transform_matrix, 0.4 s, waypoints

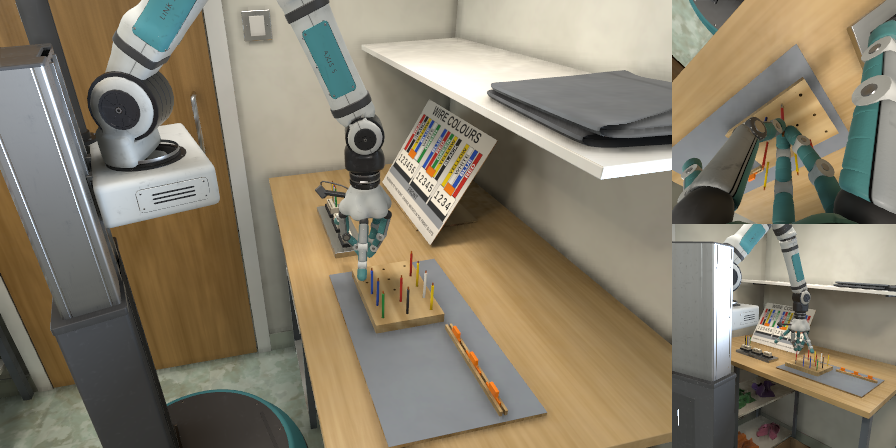R 432 -180 113, 0 0 -100, 97 -26 0, 1, tips 0 -10 148, 113 -37 129, 5 5 149, -5 6 149, -113 -37 129. Base. Camera 23 -912 630, 37 80 -48, 90 -44 -4
matrix: 0.260 0.966 0.004 0.432 0.966 -0.260 0.000 -0.180 0.001 0.004 -1.000 0.113; gripper: 0.001; thumb: 0.000 -0.010 0.148; index: 0.113 -0.037 0.129; middle: 0.005 0.005 0.149; ring: -0.005 0.006 0.149; little: -0.113 -0.037 0.129
base: 0.000 0.000 0.000

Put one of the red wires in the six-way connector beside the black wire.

matrix: 0.213 0.977 -0.001 0.446 0.977 -0.213 0.002 -0.112 0.001 -0.002 -1.000 0.141; gripper: 0.000; thumb: 0.000 -0.001 0.141; index: 0.103 -0.033 0.137; middle: 0.000 -0.001 0.142; ring: 0.000 0.000 0.141; little: -0.103 -0.033 0.138
